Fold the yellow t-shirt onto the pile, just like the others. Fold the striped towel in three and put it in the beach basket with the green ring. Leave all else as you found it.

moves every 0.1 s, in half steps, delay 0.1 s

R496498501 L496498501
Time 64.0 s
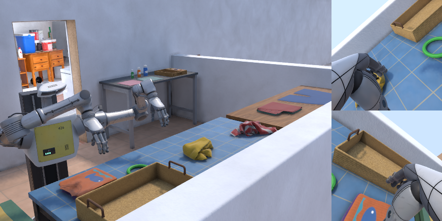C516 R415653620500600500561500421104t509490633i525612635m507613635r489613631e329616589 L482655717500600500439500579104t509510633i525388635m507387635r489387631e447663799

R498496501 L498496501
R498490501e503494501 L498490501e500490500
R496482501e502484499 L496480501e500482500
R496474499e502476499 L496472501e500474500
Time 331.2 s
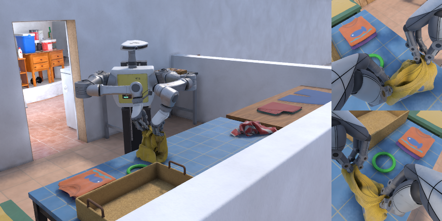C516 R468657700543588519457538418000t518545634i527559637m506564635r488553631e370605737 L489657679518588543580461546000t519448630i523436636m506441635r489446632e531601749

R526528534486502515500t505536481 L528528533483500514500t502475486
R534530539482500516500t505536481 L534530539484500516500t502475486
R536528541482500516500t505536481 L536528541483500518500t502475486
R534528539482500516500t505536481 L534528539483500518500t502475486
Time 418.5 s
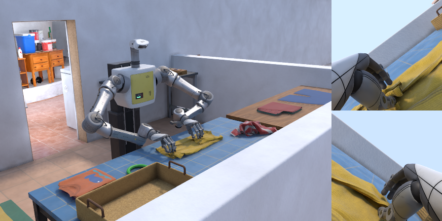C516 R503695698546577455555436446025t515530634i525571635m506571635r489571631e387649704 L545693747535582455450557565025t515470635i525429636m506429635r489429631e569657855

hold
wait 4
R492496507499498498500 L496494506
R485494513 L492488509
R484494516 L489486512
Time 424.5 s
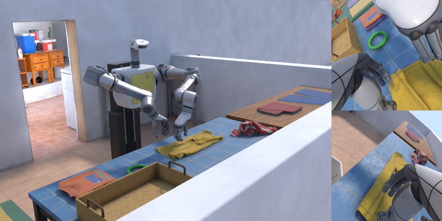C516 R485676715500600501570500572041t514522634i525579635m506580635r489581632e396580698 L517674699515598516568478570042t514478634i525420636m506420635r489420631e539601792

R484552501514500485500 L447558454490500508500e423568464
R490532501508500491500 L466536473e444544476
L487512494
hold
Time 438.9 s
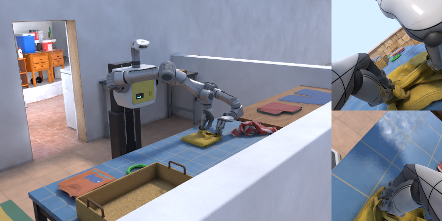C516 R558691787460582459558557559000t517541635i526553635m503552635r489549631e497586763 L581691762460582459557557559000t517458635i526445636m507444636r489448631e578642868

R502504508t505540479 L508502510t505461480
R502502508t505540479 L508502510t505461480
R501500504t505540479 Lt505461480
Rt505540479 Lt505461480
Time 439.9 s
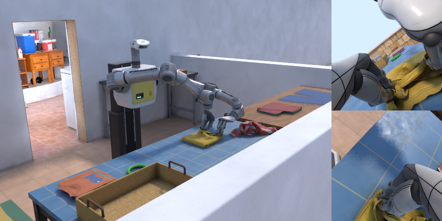C516 R559692788460582459557557559000t517541635i525554636m504552635r489550631e498588765 L583692764460582459557557559000t517458635i526445636m507444636r489448631e578642869

Rt498489500i502514500m501517500r500516500 Lt498512500i500486499m500486500r500490499
Rt498486500i501515499m501514500r500509500 Lt498515501i499486499m500488501r500491500
R496498501t499493500i500506499m500505500r500506500 Lt499507501i500492500m500496500r500495500
Rt500499500r500502500 Li500498500
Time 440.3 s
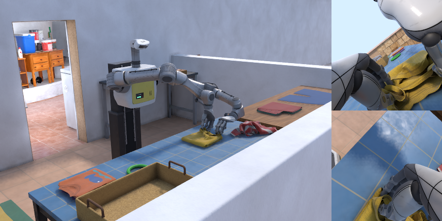C516 R559692788460582459558557559021t516533634i525569636m506570635r489568631e498588764 L583692764460582459557557559020t516467634i525432635m507430635r489433631e578642869

Rt500502500i499500500m500501500 Lt500499500i500502500
Rt501509499i500497500m500499500r500497500 Li500502500m500501500
Rt501515496i499493498m500497499e502518493 L498496501t500499500
R498498501t502519494i499490497m500495498
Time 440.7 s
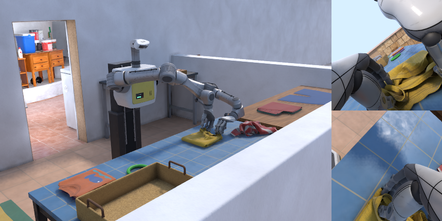C516 R559692788460582459557557559019t516535633i525570635m506571635r489569632e498588764 L583692764460582459557557559023t515469634i525430635m507430635r489430631e578642869

Rt501512496i499493498m500496499r500498500
R499498503t499501500i500499500m500499500 L499498503
Rt498496502i500501501m500501501r500498500
R499498503t498494502i501502501 L499498503
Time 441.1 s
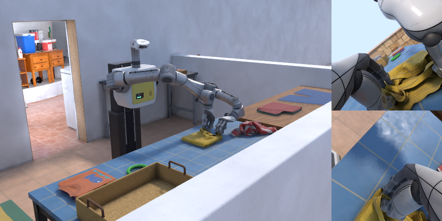C516 R560692788460582459557557559003t518546630i524564633m506567634r489566632e498589763 L583692764460582459557557559022t515469634i525431635m507430635r489430631e578642869

Rt498494502r500498500
Rt499495502i501502501 L498496501
Rm500501501
Rt499497501
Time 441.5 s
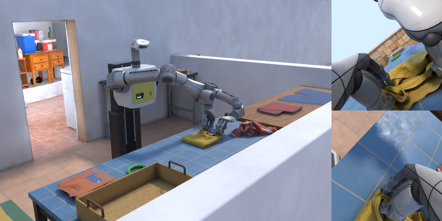C516 R560692789460582459557557559012t517539633i525566635m506568634r489564632e498590763 L584692764460582459557557559022t515469634i525431635m507430635r489430631e578642869

Rr500499500
Rm500499500
R499498504 L501500504502500499500
R504500507501500497500 L505500509503500497500
R506502511503500497500 L506500511503500497500
R506502511503500497500e500524494 L506502511503500497500
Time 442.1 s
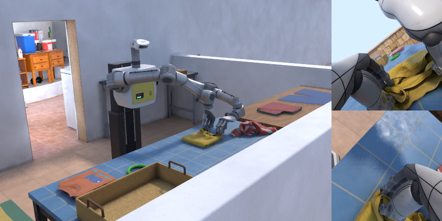C516 R561692789461583460558556559014t516537634i525567635m506568635r489563632e498590764 L584692765461583460558556559022t515469634i525431635m507430635r489430631e578642870

R505502509503500497500m500501500e498528488 L506502511503500497500
R504502507503500495500e501524491 L508500510503500497500
R505502509503500495500i500501500e501518497 L508500510503502497500
R505500509505500496500t500499500e504520499 L508502510505502496500
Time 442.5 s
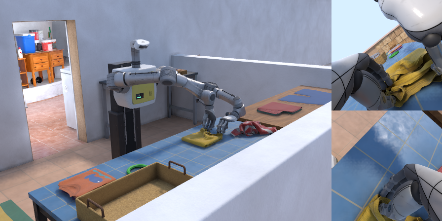C516 R563693791463584462559554560015t516537634i525567635m506569635r489563632e498594762 L587693768463584461559554561022t515469634i525431635m507430635r489430631e579641871

R506502511e500522500 L506502511505500496500
R507500508503500497500e501524497 L508498510505500496500
R502480508504498494500e494510481 L507478508511500488500
R499456504508500491500e488486470 L507454508519500479500
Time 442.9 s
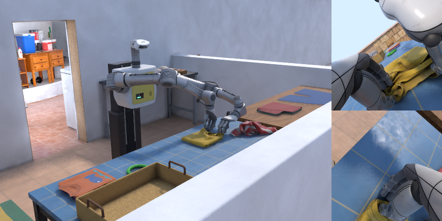C516 R565694794464586464560551562016t516536634i525568635m506569635r489563632e498596761 L589694770465587465560550562022t515469634i525431635m507430635r489430631e579639871

R496442501510500491500t499496500i500501500r500506500 L506440506524500476500
R496440501508500491500i500502500m500501500r500507500 L506438504526500475500
R484444484505500496500 L498440494524500477500e511430488
R467446464 L488442483521500481500e508434474
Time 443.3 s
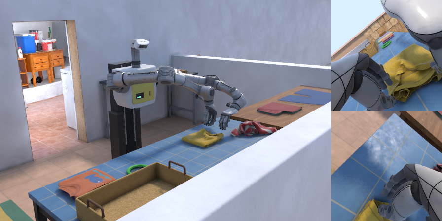C516 R565684795470590468563543565020t516533634i525569635m506569635r489568631e495590755 L592684772479596479567529568022t515469634i525431635m507430635r489430631e583626873

R459446452 L479444475519500481500
R457444451 L479442473519500481500
R457444453500500500500 L480444477519500481500
R457444453e462460460 L480444477519500481500
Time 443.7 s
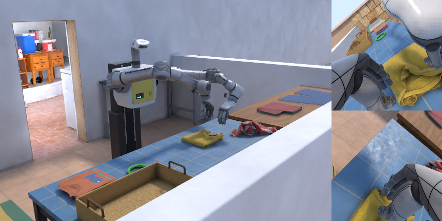C516 R559674787471591470563542565022t516532634i525570635m506570635r489570632e488580744 L590674769492599492569511571022t515469634i525431635m507430635r489430631e584612868

R459446452e458462461 L480444477519500481500
R459446452e459466463 L479444475519500481500
R459444452 L479446475519500481500
R457446453 L479446475519500481500
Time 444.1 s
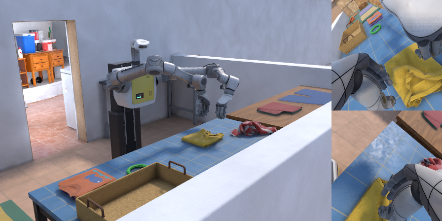C516 R550661776471591469563542565022t516532634i525570635m506570635r489570632e478570735 L587661764507599508569489571022t515469634i525431635m507430635r489430631e583602860

R457446453 L479446475519500481500
R459444452 L479444475519500481500
R457446453e451474472 L479444475519500481500e475454437
R460448454e455476477 L480448477519500481500
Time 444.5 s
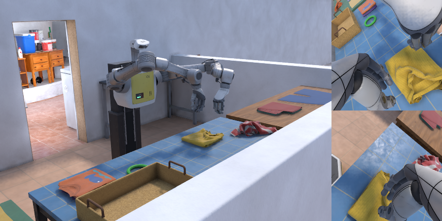C516 R541649765471591470563542565022t516532634i525570635m506570635r489570632e466564727 L583650759521595522566469568022t515469634i525431635m507430635r489430631e580592849

R474464471 L487466485513500487500
hold
L501498502
R501500504
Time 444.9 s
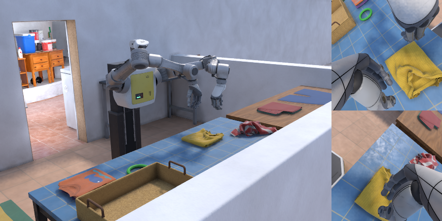C516 R535642759471591470563542565022t516532634i525570635m506570635r489570632e459560723 L581642756529590531563457565022t515469634i525431635m507430635r489430631e576586841

hold
hold
R494498500 L494498500
hold
